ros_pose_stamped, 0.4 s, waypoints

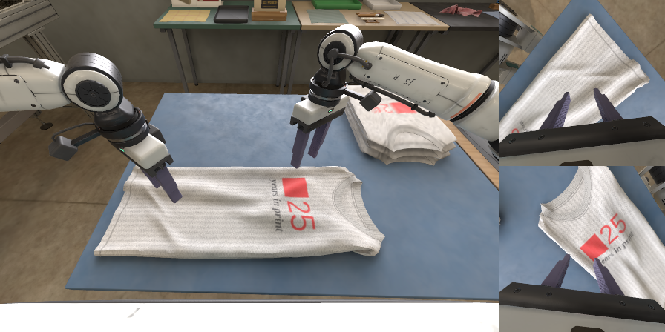R 476 -149 87, -11 3 -99, -60 80 9, 59. L 378 197 87, -5 -5 -100, 61 79 -7, 59. Base. Head 0 53. Camera 144 0 484, 61 0 -80, 0 -100 0
right_pose: {position: {x: 0.4762, y: -0.1491, z: 0.0869}, orientation: {x: 0.318, y: -0.946, z: -0.031, w: 0.049}}
right_gripper: {position: 0.0587}
left_pose: {position: {x: 0.3781, y: 0.1968, z: 0.0870}, orientation: {x: -0.322, y: -0.946, z: 0.030, w: 0.018}}
left_gripper: {position: 0.0587}
base: {forward: 0.0000, left: 0.0000, turn_left: 0.000}
head: {pan: -0.001, tilt: 0.920}

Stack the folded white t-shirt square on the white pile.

right_pose: {position: {x: 0.4649, y: -0.0905, z: 0.0790}, orientation: {x: 0.198, y: -0.979, z: -0.022, w: 0.042}}
right_gripper: {position: 0.0585}
left_pose: {position: {x: 0.3503, y: 0.1379, z: 0.0787}, orientation: {x: -0.198, y: -0.980, z: 0.020, w: 0.002}}
left_gripper: {position: 0.0585}
